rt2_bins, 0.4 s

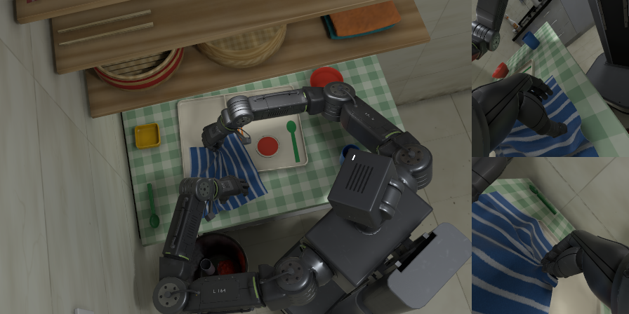R 550 76 833, 0 -1 -100, 43 90 -1, 0, tips 12 34 105, 19 43 106, 4 42 106, -11 38 102, -23 40 92. L 394 140 811, -1 -1 -100, 33 94 -1, 56, tips 13 -5 104, 18 -73 105, 3 -73 105, -10 -74 102, -23 -75 92. Base. Camera 9 363 2277, 31 -20 -93, -67 -74 -6

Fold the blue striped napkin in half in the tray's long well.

0 128 129 130 128 128 128 255 128 128 128 128 128 128 128 128 128 128 128 128 128 128 128 128 127 128 128 128 128 77 128 128 128 128 128 128 128 128 128 128 128 128 128 128 128 128 128 128
